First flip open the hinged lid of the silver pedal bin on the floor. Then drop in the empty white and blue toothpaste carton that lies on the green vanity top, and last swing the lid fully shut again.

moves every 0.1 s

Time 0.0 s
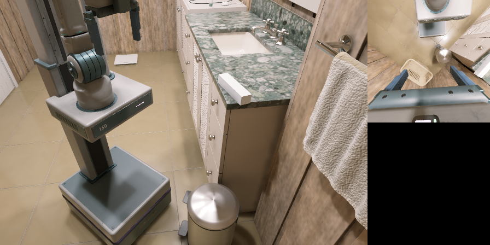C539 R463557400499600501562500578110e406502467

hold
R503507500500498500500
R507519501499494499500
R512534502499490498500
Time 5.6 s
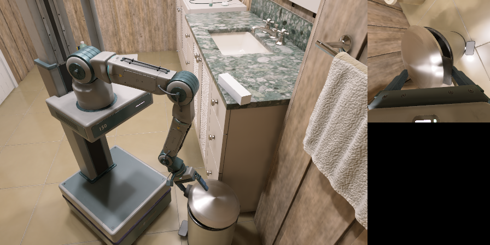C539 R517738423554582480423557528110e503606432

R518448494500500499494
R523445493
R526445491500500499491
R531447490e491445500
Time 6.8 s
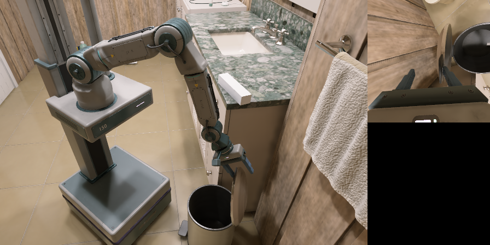C539 R563691406554582480423558528073e497562433

R541493486
R531497490
R522499493
R511500496
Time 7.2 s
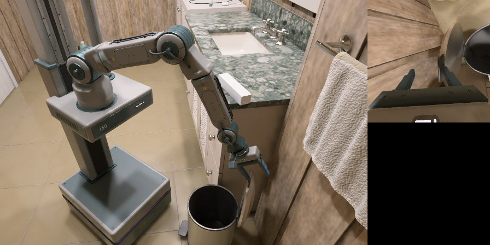C539 R575689402555581480423558528073e498567431

hold
R500500500
hold
hold
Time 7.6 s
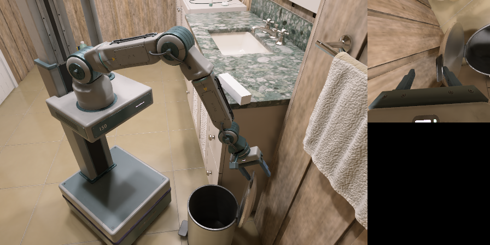C539 R575690401555581480424558528073e498568431

hold
hold
R497489501500500501500
R493476503499499502500
R491461505499496505500
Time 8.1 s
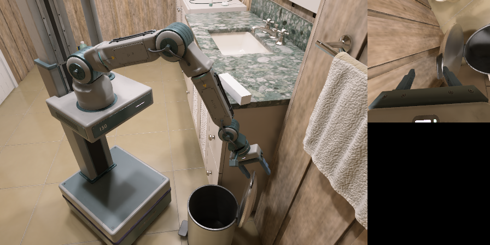C539 R574685402554582480423557527073e497563432

R491454506498494509500
R493447505498493512500
R496446507498492513500
R498445507499491512500e481468503
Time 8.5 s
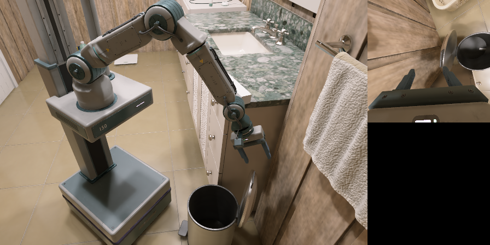C539 R571665405543589483413546519073e489548434

R498445507499491512500e482472504
R498444508499491511500
R498445508499492511500
R497446511500491510500
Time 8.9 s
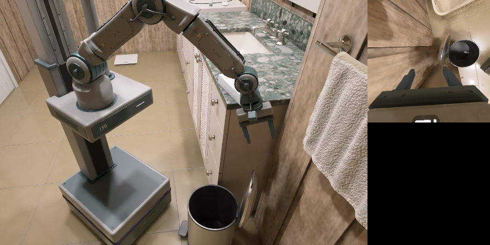C539 R570643408531594486405532507073e482537436

R496448516501491510500
R493450522501491509500
R491452527501491509500
R488456533501491509500
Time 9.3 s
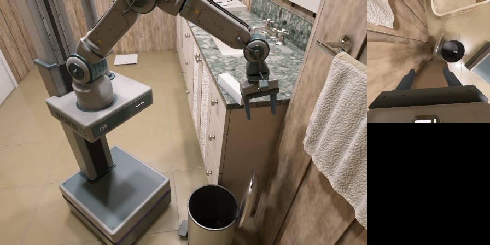C539 R568622416520598491402519495073e477530438

R487461538501491509500
R485467542501490508500
R483472546502490507500
R481478549502490507500
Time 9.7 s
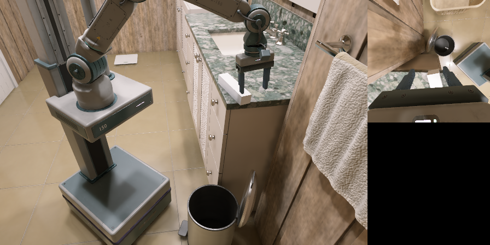C539 R562608433510599495402509482073e472524445

R481482550502491507500
R483486547502492506500
R485488541503493505500
R488492530502494503500
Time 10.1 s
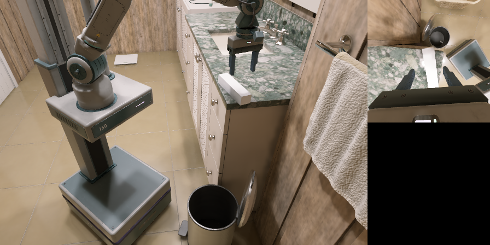C539 R556601452502600498405502470073e469521450

R492495521502496502500
R496497511501498501500
R498498505501499501500
hold
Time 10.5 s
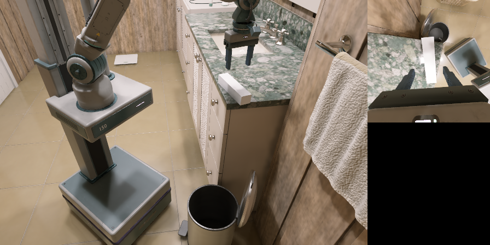C539 R554600458500600500406500467073e468520452

hold
hold
R499511501500500500495
R498523503
R497537504500499500496e507505504
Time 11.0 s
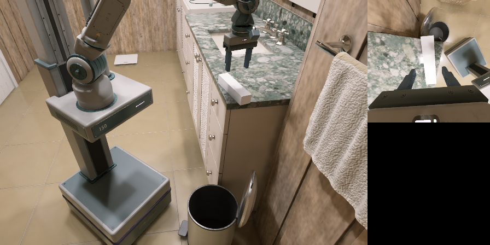C539 R553604458500600500406500466068e469520452

R497543504500499500496
R498542503500500500496
R500535501500500500496
R500526500500500500496
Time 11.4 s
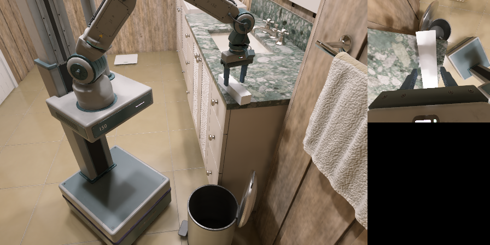C539 R552620460500600500406500466060e473524452

R500519500500500500496
R499510500500500500496
R499503499500500500497
R500499500
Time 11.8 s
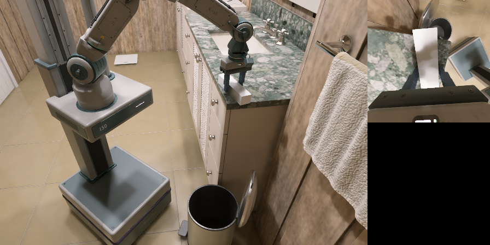C539 R552625460499600500406500465053e475525452

R500499500500500499496
hold
R500500500500500500496
R500500500
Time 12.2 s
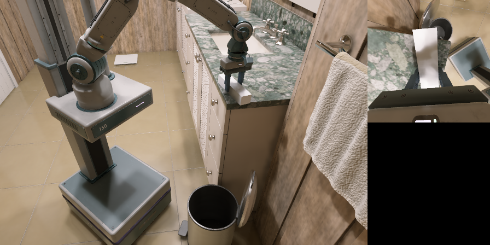C539 R552625460500600500406500465045e475525452

R500500500500500500496
hold
R500499500500500500496
R500500500
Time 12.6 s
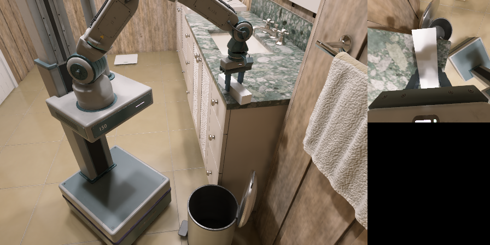C539 R552625460500600500406500465042e475525452

R500500500500500500496
R500500500500500500505
hold
hold
R499488499
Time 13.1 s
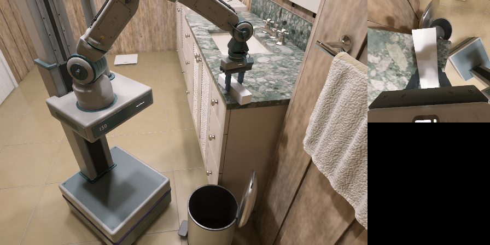C539 R552625460500600500406500465041e475525452

R499477498
R497471495500501500500
R494475490500502500500
R489483481500503500500
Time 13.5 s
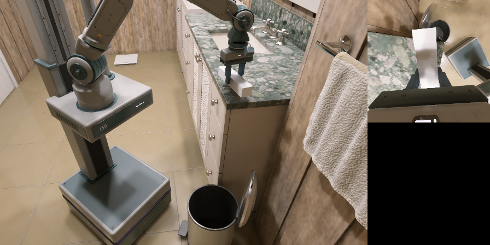C539 R551614457500600500406500467041e470522452

R485491473500503500500
R479500463501505500500
R475506456501506500500
R472510451501507500500
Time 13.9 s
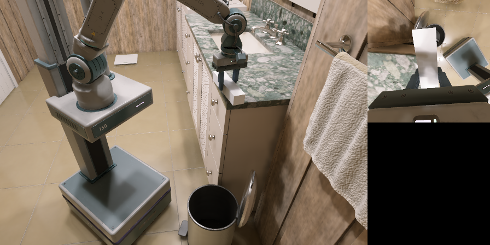C539 R542615442501600501403501474041e463517447

R473512450500506500500
R475518452500507500500
R477524456501507500500
R481533462501506500500
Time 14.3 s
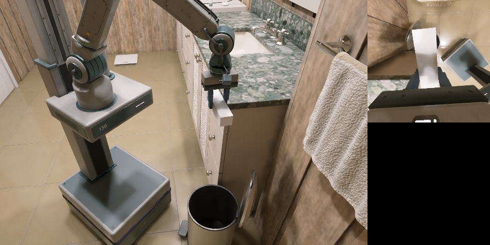C539 R532621425501600502402501482041e459516440

R485540468500506500500
R491548478500506500500
R497553486500507500500e524521487
R501557493500507500500e530525490
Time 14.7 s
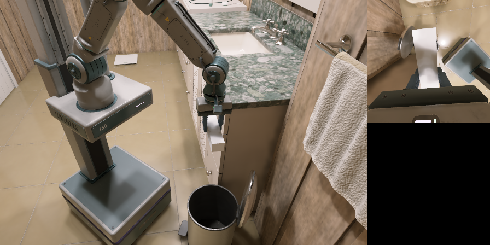C539 R528643415501600503400501492041e465522433

R504557498500506500500
R506557500500506500500
R506557500500507500500
R506558501500507500500
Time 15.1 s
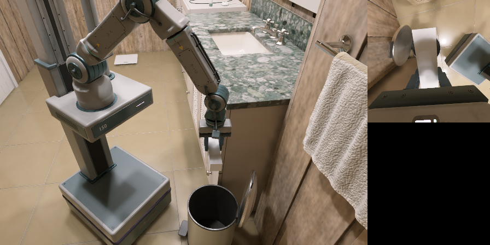C539 R530667415500600503400500502041e477535429

R506558501500507500500
R506557501500507500500
R506557501499507500500
R506557501499506500500
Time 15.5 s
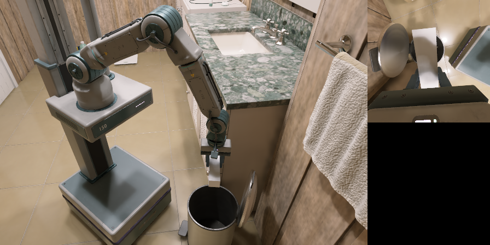C539 R533690415500600502401500511041e489552426

R506558501499506500500
R506557501500507499500e521549502
R505557501499507499500e519551504
R505557501499507500500e515552503
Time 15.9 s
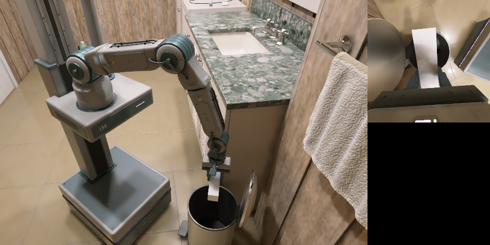C539 R535711415501600502402500519041e498573427

R505558501499507500500e512555502
R504558500499507500500e509555505
R503558500499506500500
R502557500499506500500
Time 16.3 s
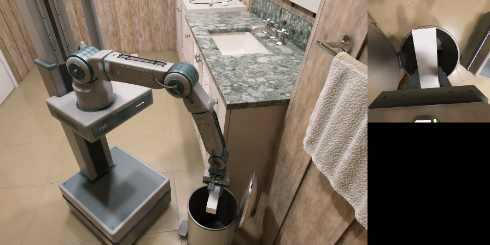C539 R536738416499600500404499530041e502596428

R501555500499506500500
R500551500
R500546500500502499500
R500538500
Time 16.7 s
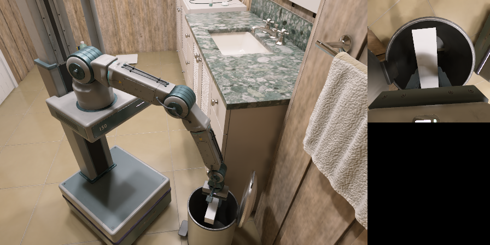C539 R536756416499600500406499534041e500618430

R500530500
R500521500
R500515500
R500508500
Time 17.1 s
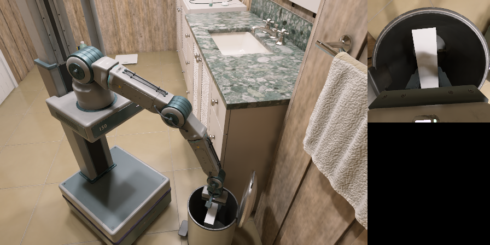C539 R536766416500600500406500534041e496630431

hold
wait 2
R500499500500500500517
hold
hold
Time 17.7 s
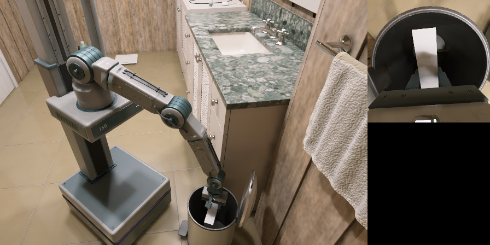C539 R536766416500600500406500534041e496630431

hold
hold
hold
hold
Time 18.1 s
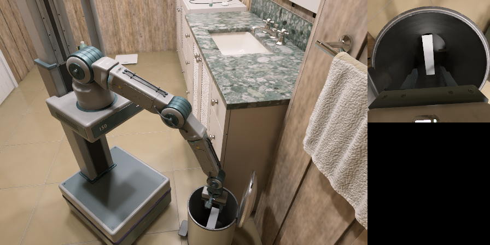C539 R536766416500600500406500534058e496630431

hold
R500493499
R501481499
R502465499
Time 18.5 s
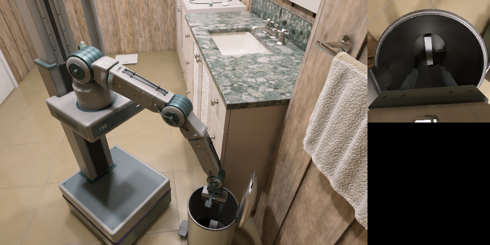C539 R536763415500600500406500534058e497627430

R503451500500500499500
R505443499499500498500
R508440497e508440500
R510441496499500499500
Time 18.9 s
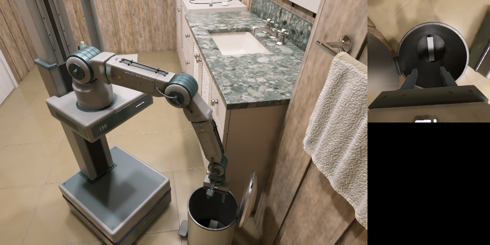C539 R538742415503600499406503534058e502603429

R513441496499500498500
R513441496499500497500
R514441495499499496500
R514441495499499497500e492451503
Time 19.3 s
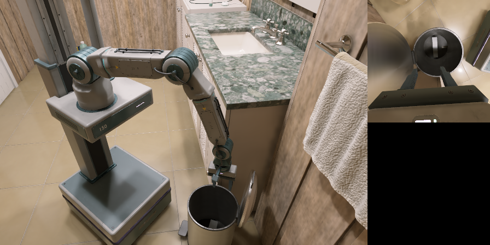C539 R544718413507600497406507534058e501581429

R514441495499500497500e491453506
R514443496499500497500e489456506
R513446495499500497500e488461505
R514454495500500498500e489470504
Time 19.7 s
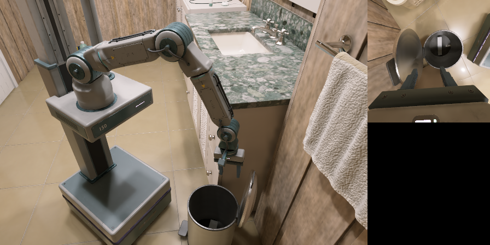C539 R549697411511599496407512533058e496563431

R518464494500500498500e493482503
R524477492e499497501
R532488489499500499500e504511499
R534498488e508522497
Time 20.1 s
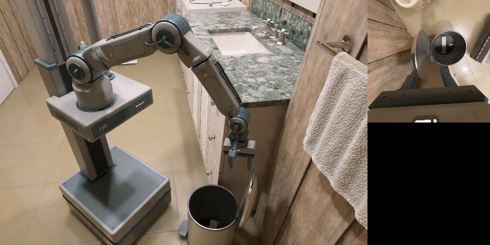C539 R559684407513599495407514533058e495560432

R532505489e509527496
R525511491e509528497
R516520495e508528498
R508524498e506525498
